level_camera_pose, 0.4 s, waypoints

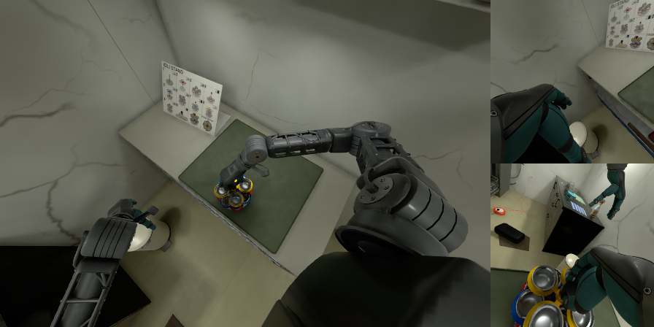R -52 661 235, 0 100 0, -91 0 -40, 24, tips 15 26 124, 24 65 125, 6 66 125, -10 43 56. L -346 567 95, 0 100 0, 76 0 -65, 96, tips 15 12 123, 21 -106 124, 4 -106 125, -13 -107 122. Base. Camera 1673, 0 89 45, 100 0 0
R487665309500600500409500460024t500500500i500500500m500500500r500500500 L414642274500600500576500435096t500500500i500500500m500500500r500500500 B500500500

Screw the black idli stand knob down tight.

R487666309500600500410500543010t502515496i499492498m499493498 L413641274 B499500500
